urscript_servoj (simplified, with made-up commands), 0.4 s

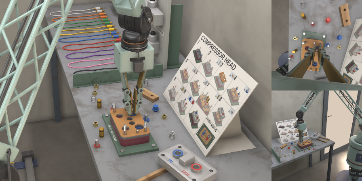R joints 83 39 106 0 35 -43, 123 -742 82, 0 0 -100, -65 -76 0, 11. Torso joints 99. Base. Camera -591 392 930, 45 -74 -50, -84 -54 3
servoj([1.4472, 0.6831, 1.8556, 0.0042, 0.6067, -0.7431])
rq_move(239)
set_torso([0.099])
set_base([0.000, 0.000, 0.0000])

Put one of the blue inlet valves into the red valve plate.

servoj([1.4471, 0.6879, 1.8578, 0.0037, 0.5988, -0.7426])
rq_move(218)
